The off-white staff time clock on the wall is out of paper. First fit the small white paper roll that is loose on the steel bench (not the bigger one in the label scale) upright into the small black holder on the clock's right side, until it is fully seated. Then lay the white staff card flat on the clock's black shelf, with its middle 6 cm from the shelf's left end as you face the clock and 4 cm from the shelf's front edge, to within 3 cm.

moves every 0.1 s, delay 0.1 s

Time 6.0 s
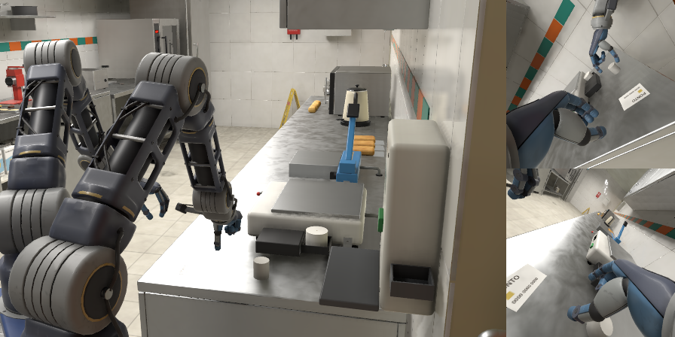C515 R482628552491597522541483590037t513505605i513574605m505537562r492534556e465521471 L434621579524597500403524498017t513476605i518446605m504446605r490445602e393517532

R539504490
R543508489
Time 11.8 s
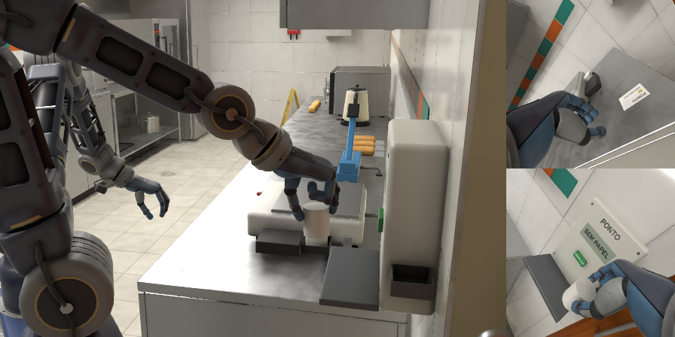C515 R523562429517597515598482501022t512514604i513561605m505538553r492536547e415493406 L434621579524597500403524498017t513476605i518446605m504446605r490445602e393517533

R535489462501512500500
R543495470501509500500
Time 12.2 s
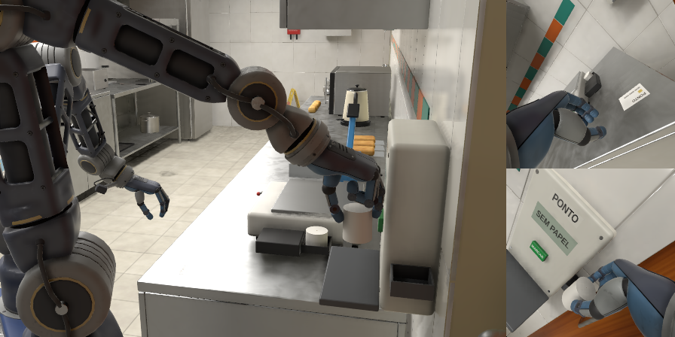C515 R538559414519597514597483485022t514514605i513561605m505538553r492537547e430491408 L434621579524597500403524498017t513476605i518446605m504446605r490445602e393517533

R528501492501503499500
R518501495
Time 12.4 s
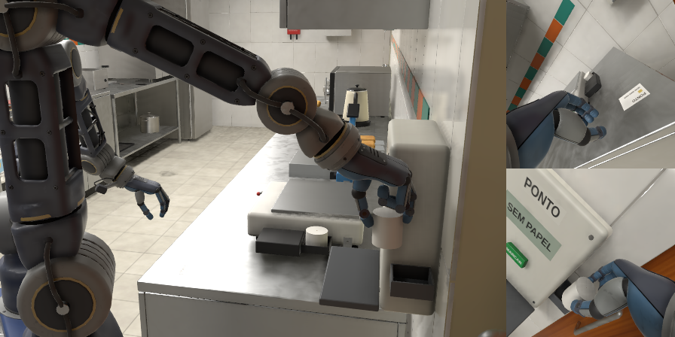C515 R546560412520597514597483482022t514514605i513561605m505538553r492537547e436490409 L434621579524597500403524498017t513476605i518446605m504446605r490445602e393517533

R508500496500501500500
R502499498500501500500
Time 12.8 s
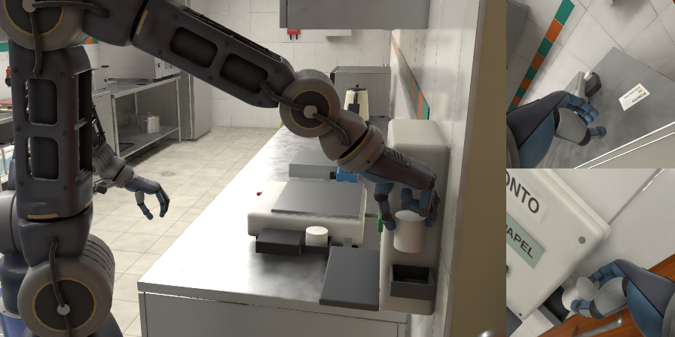C515 R550560411520597514597483481022t514514605i513561605m505538553r492537547e439491409 L434621579524597500403524498017t513476605i518446605m504446605r490445602e393517533

Rt500519496
hold
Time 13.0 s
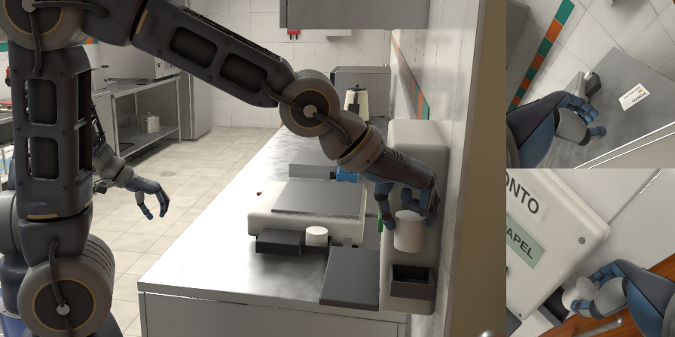C515 R550560411520597514597483480022t514514605i513561605m505538553r492537547e439491409 L434621579524597500403524498017t513476605i518446605m504446605r490445602e393517533

R499500500
hold
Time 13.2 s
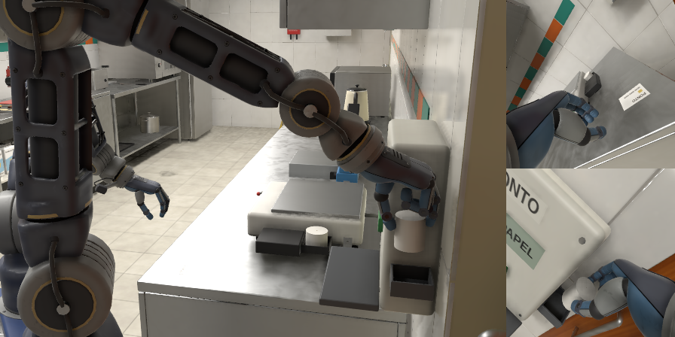C515 R550560411520597514597483480022t513514604i513561605m505538553r492537547e439491409 L434621579524597500403524498017t513476605i518446605m504446605r490445602e393517533

hold
R498499498
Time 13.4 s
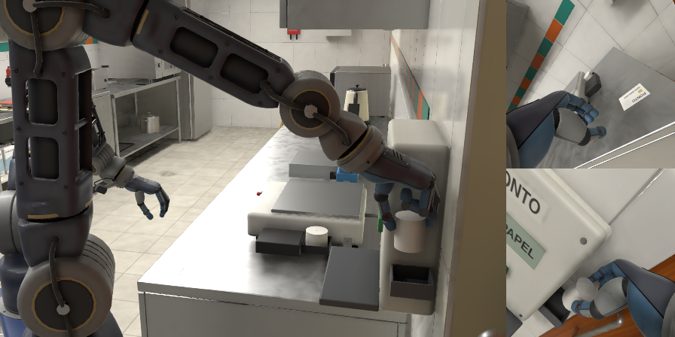C515 R550560411520597514597483480022t513514604i513561605m505538553r492537547e439491409 L434621579524597500403524498017t513476605i518446605m504446605r490445602e393517533

hold
hold
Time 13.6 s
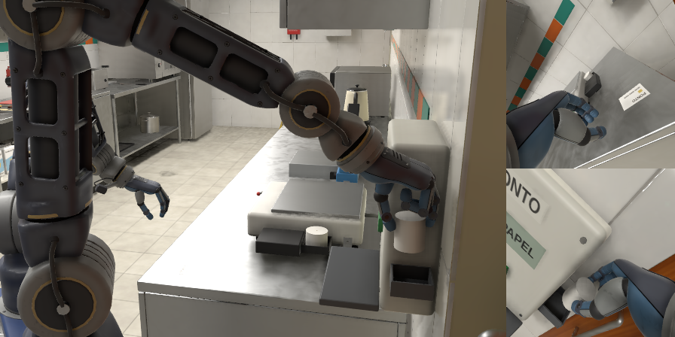C515 R550560411520597514597483480022t513514604i513561605m505538553r492537547e439491409 L434621579524597500403524498017t513476605i518446605m504446605r490445602e393517533

R501509500
R504519501
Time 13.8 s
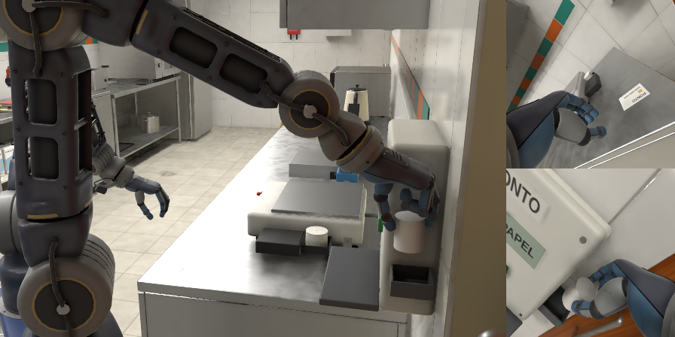C515 R550561411520597513597483481022t513514604i513561605m505538553r492537547e440491409 L434621579524597500403524498017t513476605i518446605m504446605r490445602e393517533

R504523501
R502520500
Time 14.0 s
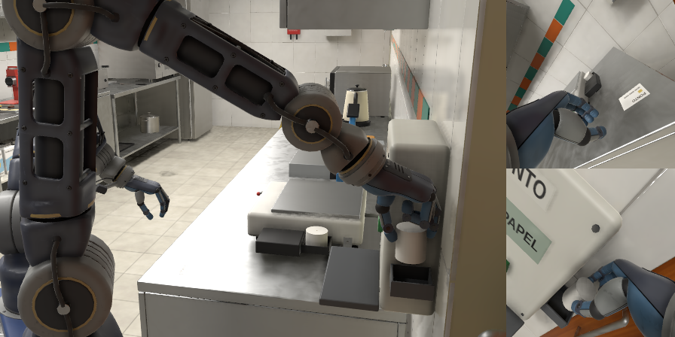C515 R551566411520597514597483480022t513514604i513561605m505538553r492537547e443491410 L434621579524597500403524498017t513476605i518446605m504446605r490445602e393517533

R500516499
R499512499
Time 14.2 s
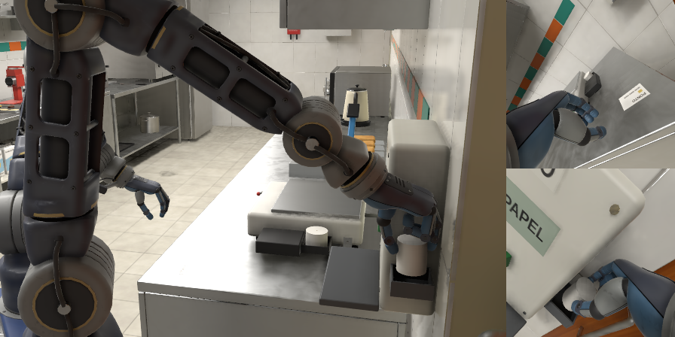C515 R551570412520597514597483481022t513514604i513561605m505538553r492537547e444491410 L434621579524597500403524498017t513476605i518446605m504446605r490445602e393517533

R499511499
R499510499
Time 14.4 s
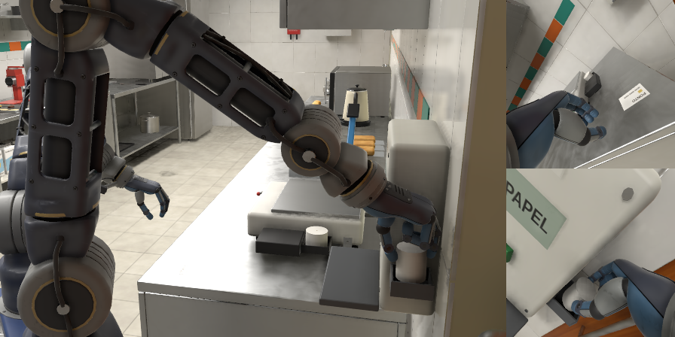C515 R551573412520597513597483480022t513514604i513561605m505538553r492537547e446491410 L434621579524597500403524498017t513476605i518446605m504446605r490445602e393517533

R499509499
R499508499
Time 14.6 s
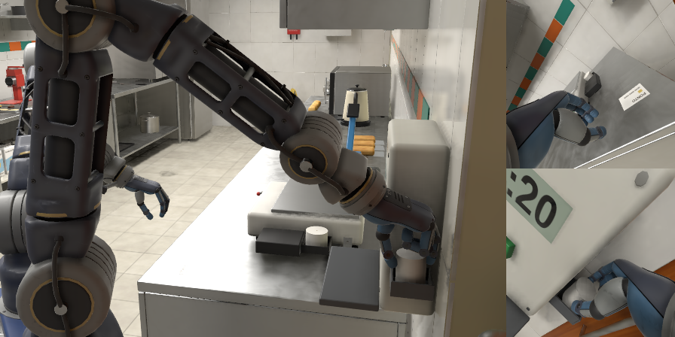C515 R551575412520597513596483480022t513514604i513561605m505538553r492537547e447491410 L434621579524597500403524498017t513476605i518446605m504446605r490445602e393517533

R499505499
hold
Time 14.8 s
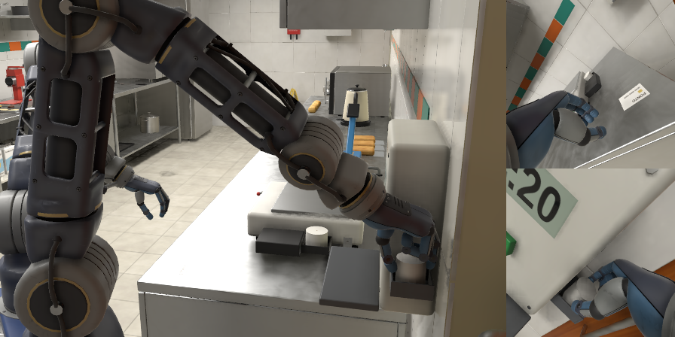C515 R551576411520597513596482480022t513515604i513561605m505538553r492537547e448491410 L434621579524597500403524498017t513476605i518446605m504446605r490445602e393517533

hold
hold
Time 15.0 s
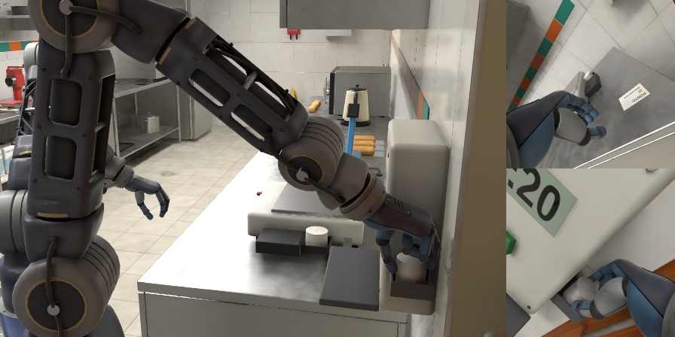C515 R551576411520597513596483480022t513515604i513561605m505538553r492537547e448491410 L434621579524597500403524498017t513476605i518446605m504446605r490445602e393517533

Rt501509499i501491499
R499500500t500499500i500499500
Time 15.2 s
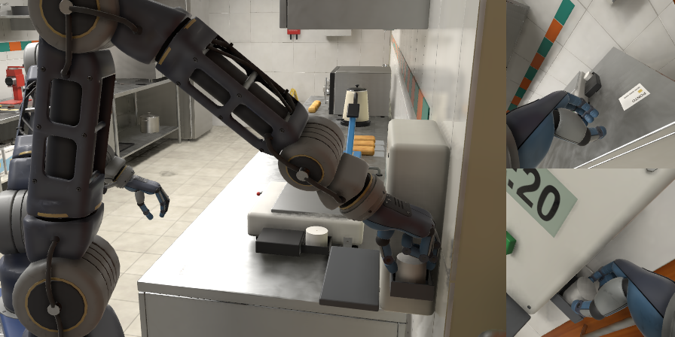C515 R551576411520597513596483480022t513515604i513562605m505538553r492537547e448491410 L434621579524597500403524498017t513476605i518446605m504446605r490445602e393517533

Rt500498500i500502500
R499497500t500496500i500504500
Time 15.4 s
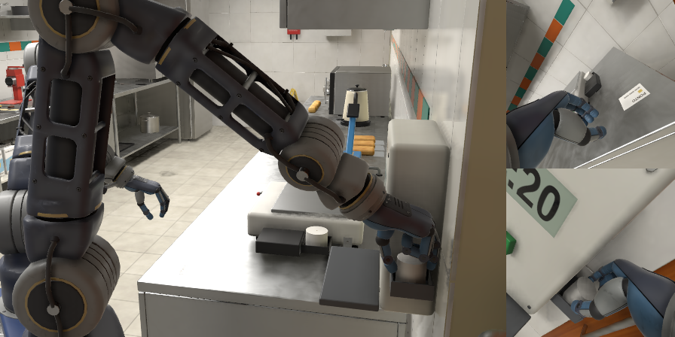C515 R551576411520597514597483480024t513514604i513563606m505538553r492537547e448491410 L434621579524597500403524498017t513476605i518446605m504446605r490445602e393517533

R498488500t500495500i500506500m500499502r500499502
R497478499m500499505r500499504 L500500498500501500500
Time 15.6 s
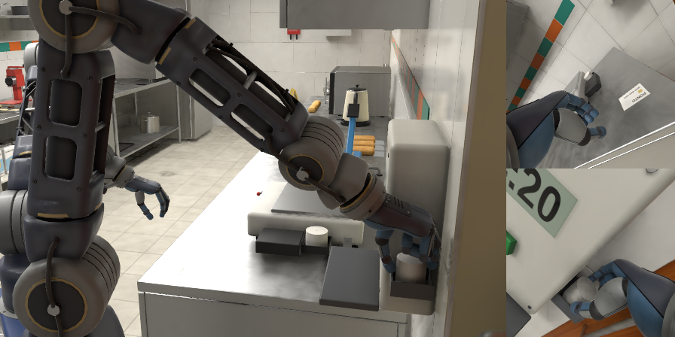C515 R551574412520597514597483481028t513511604i513566606m505538554r492536547e447491410 L434621579524597500403524498017t513476605i518446605m504446605r490445602e393517533

R488472493500499500500t500498500m500500505r500499504 L505504494501503503500
R478471487499499501500m500500505r500499505 L511509490501505506500
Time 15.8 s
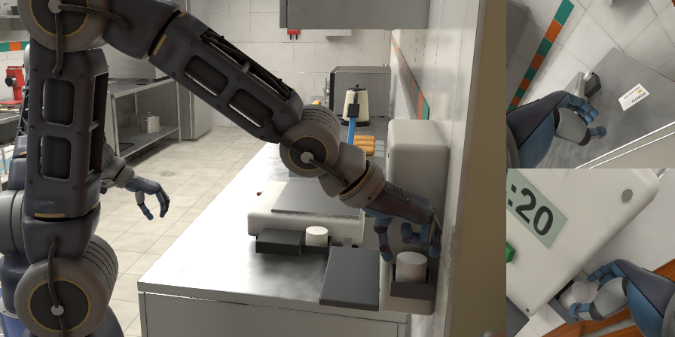C515 R549569411520597514597483481031t513509604i513569606m505537557r492535550e442491410 L435622578522597500403522500017t513476605i518446605m504446605r490445602e394517533

R467476482499498501500t500501500m500500505r500499504 L518514484501507509500
R460482478499497502500r500499504e456501488 L524518480501509512500
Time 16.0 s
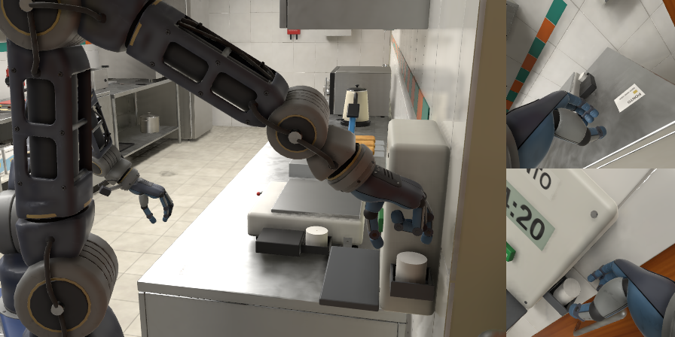C515 R543563407519597513597483482031t513509604i513569606m505537560r492535553e434490409 L438625575516599500401516505017t513476605i518446605m504446605r490445602e398517533

R458485477499497502500 L527520477502510513500
R459486477499497502500 L526521477502510513500
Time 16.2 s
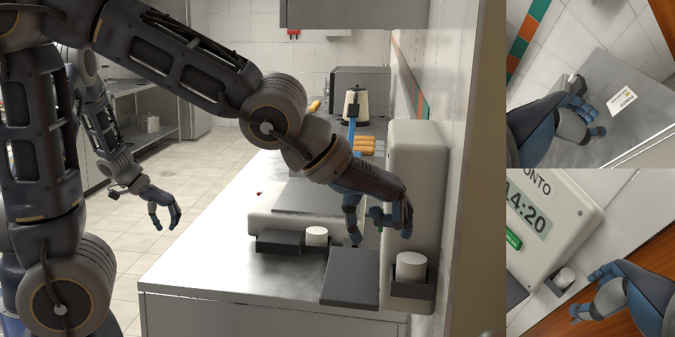C515 R534560403518598513598484485031t513510604i513569606m505537562r492534555e424491406 L444629570507600500401507512017t513476605i518446605m504446605r490445602e404517533

R463487479499498501500 L523519480501509512500
R470489483499498501500 L519515483501508510500
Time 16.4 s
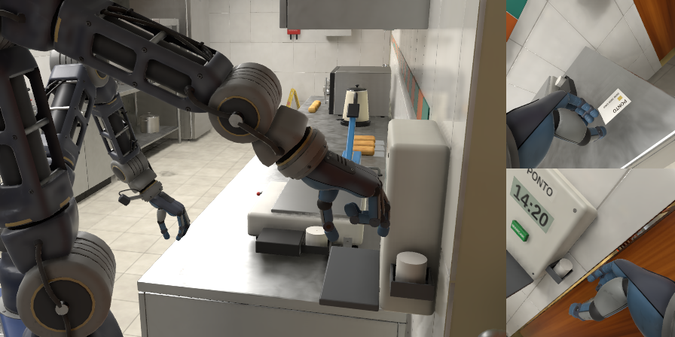C515 R526557399517598512598485487031t513510604i513569606m505537562r492534555e415493404 L448634566498600501402498519017t513476605i518446605m504446605r490445602e410518533

R478492488 L513510488501506507500
R485495492500499501500 L509507491501504505500
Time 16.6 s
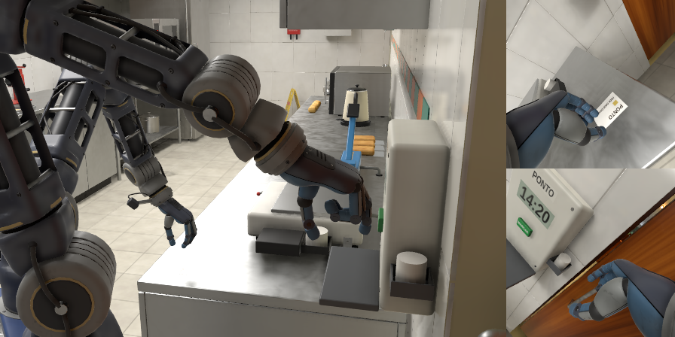C515 R521556396516598512598485488031t513510604i513569606m505537562r492534555e410494403 L451636563492600502403492524017t513476605i518446605m504446605r490445602e415518532

R492497495
L501500498
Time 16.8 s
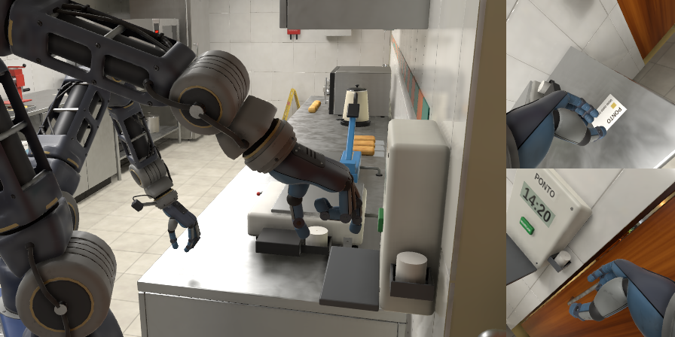C515 R519555395516598512598486488031t513510604i513569606m505537562r492534555e408495403 L453637562490599503404490526017t513476605i518446605m504446605r490445602e417519532

hold
hold
L503507498
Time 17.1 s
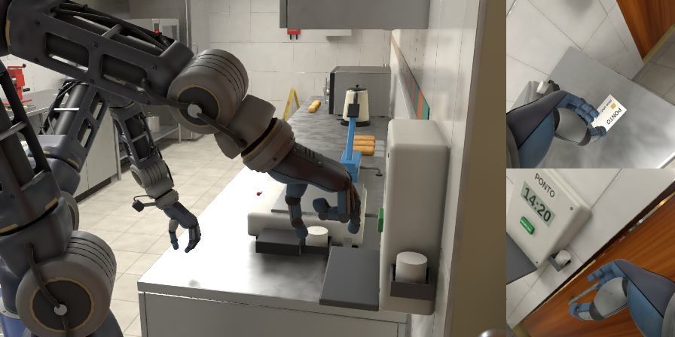C515 R519555395516598512598486488031t513510604i513569606m505537562r492534555e408495403 L453637562490599503404490525017t513476605i518446605m504446605r490445602e417519532

L507514497
R499500499 L508517497e501513512
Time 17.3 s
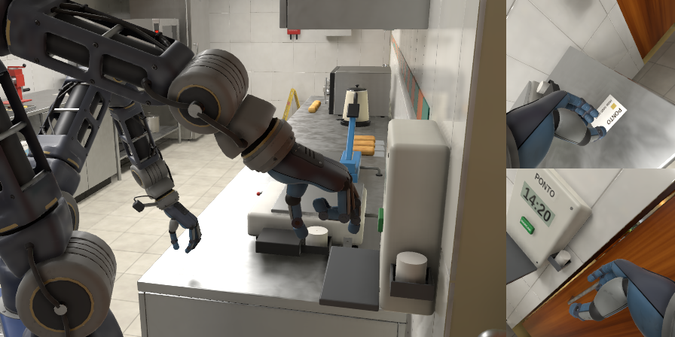C515 R519555395515598512598486488031t513510604i513569606m505537562r492534555e408495403 L454640562490599503404490525017t513476605i518446605m504446605r490445602e418521534

L507516498e500513511
L504513499
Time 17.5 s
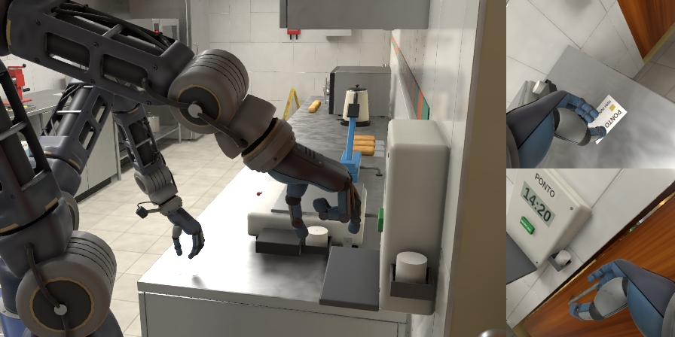C515 R519555395515598512598486488031t513510604i513569606m505537562r492534555e408494403 L455642561490599503404490525017t513476605i518446605m504446605r490445602e418522535

L502510499
L500508499
